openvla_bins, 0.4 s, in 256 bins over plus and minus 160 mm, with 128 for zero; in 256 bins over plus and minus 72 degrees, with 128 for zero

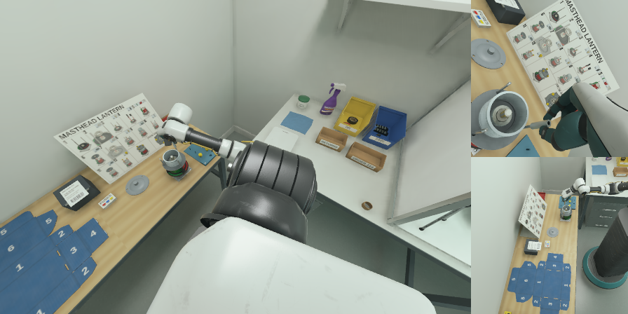R -300 -75 749, 1 41 91, -97 -20 11, 0, tips 15 36 124, 17 57 125, 7 45 63, -10 43 56, -22 41 51. Base. Head -69 54. Camera 1553, 0 -59 -81

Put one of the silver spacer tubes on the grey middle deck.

128 130 131 128 128 128 0 128 128 128 128 128 128 128 128 128 128 128 128 128 128 128 128 128 128 128 128
